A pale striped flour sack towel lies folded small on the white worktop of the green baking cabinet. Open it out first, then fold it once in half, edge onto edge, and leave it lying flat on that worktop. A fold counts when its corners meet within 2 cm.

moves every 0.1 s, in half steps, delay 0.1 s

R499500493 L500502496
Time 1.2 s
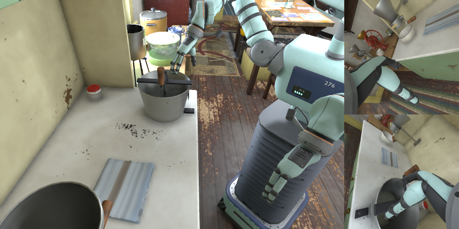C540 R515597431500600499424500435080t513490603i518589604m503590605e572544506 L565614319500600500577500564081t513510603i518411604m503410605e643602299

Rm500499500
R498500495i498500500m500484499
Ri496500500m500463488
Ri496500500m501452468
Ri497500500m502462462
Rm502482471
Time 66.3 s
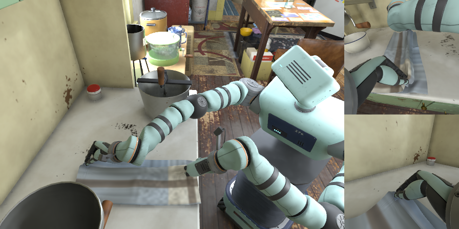C540 R432646360432569475456488589000t513534606i514545606m505538554e525621402 L517646353490583554590484541000t511467606i514457606m505462554e603642308

R499506511503506499500 L498504517510514478500
R499506511 L498504515510514478500
R502506508502504501500 L498504515510514478500
R502506508503506499500 L498504515509514480500
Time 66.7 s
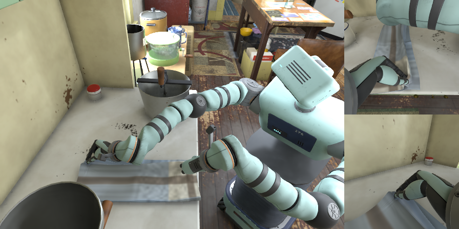C540 R432647363431569478459487590000t513534606i514545606m505538554e524621403 L517647357511579560589466529000t511467606i514457606m505462554e598638313

R501510507501506498500 L499510506507508488500
R500514504501504498500 L499516497
R501514503501504498500 L499520493500500500500
R502512501501504498500 L498518495
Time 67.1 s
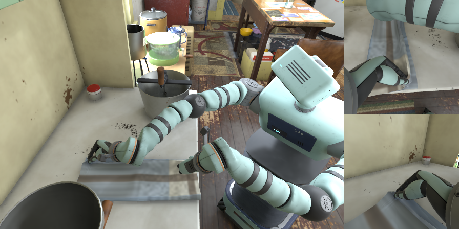C540 R432650365431570482462486592000t513534606i514545606m505538554e524622403 L517649359520575563588458523000t511467606i514457606m505462554e596637317

R500508500 L497512496
hold
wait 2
L502500496
R499498493 L501496494
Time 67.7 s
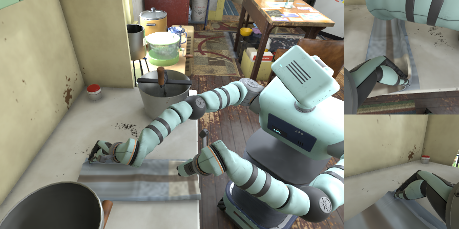C540 R432651366431570483463486592000t513534606i514545606m505538554e524623403 L517651359520576562588458523000t511467606i514457606m505462554e596638317

R500474475497492505500 L502474476501500503500
R501450457492484514500 L501448457499498506500
R500440450490480518500e504466505 L503436449499496506500
R499438447491478516500 L503438449501496507500
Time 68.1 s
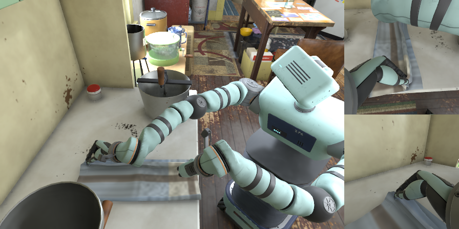C540 R432645361429566477458487590000t513534606i514545606m505538554e525621402 L517645354518576562588460524000t511467606i514457606m505462554e597635315

R499440444490478515500 L502440446500498509500
R499448444489478517500 L502446446500498509500
R496458450487476516500 L501456448501496507500
R497470452484472512500 L502468455499496506500
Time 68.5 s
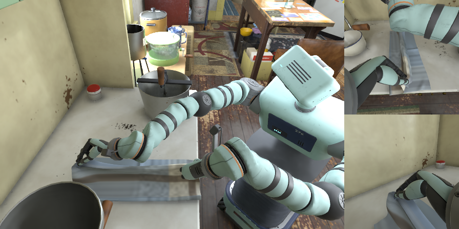C540 R432630348427554458444488582000t513534606i514545606m505538554e528616400 L517630341511577562590466526000t511467606i514457606m505462554e599625313

R497474455482472513500 L502474455498498508500
R498478453482472513500 L503476454498498508500
R497480452483472511500 L503478454499496506500
R497482455484472512500 L502478455501496507500
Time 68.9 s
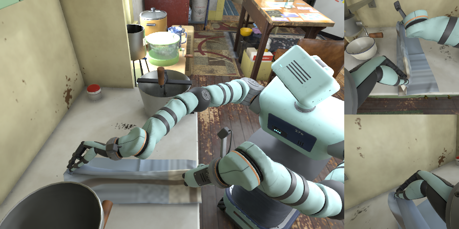C540 R432624337434540436429493570000t513534606i514545606m505538554e526614402 L517624331505579562591471529000t511467606i514457606m505462554e601621311

R498488471489482508500 L502486471
R498500492497496501500 L501500494
R500520516508512493500 L498522515499500497500
R501536535517524489500 L498540529499500493500
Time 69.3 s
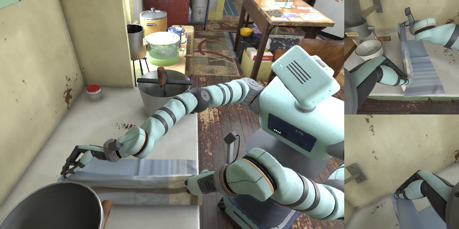C540 R432622333438534429423494564000t513534606i514545606m505538554e526614403 L517622328502579562592474530000t511467606i514457606m505462554e601622311

R502542542519528486500 L499546536499500490500
R501544544520528484500 L499546536499500490500
R500544546520528484500 L498546540500498491500
R501544544519528483500 L500548546500498491500
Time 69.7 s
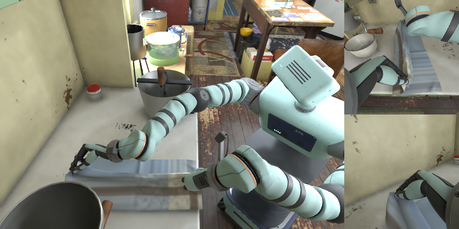C540 R432632344431550449437491577000t513534606i514545606m505538554e526616402 L517632336508579561590468531000t511467606i514457606m505462554e600628311

R501544544516524484500 L501550548500500491500
R500546546513522484500 L501548548501500489500
R500546546511522483500 L499548547501500489500
R500546541510520485500 L499548543500500491500
